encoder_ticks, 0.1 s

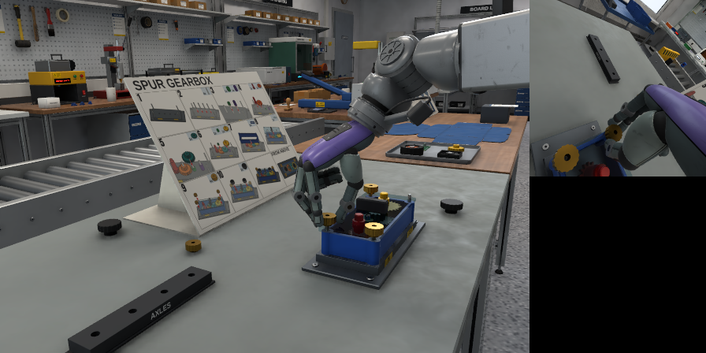R joints 4 84 143 34 -69 -69, 715 53 925, -1 0 -100, 55 83 -1, 16, tips 14 31 122, 24 62 123, 7 63 122, -8 29 69, -16 30 60. Torso joints 692. Base. Camera 304 483 1137, 77 -59 -25, -62 -79 -2
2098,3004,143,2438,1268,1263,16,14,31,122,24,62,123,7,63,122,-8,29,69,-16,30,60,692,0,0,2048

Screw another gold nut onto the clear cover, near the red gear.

2064,3000,100,2302,1442,1600,2,17,48,116,22,53,121,6,57,120,-8,28,66,-16,30,59,692,0,0,2048
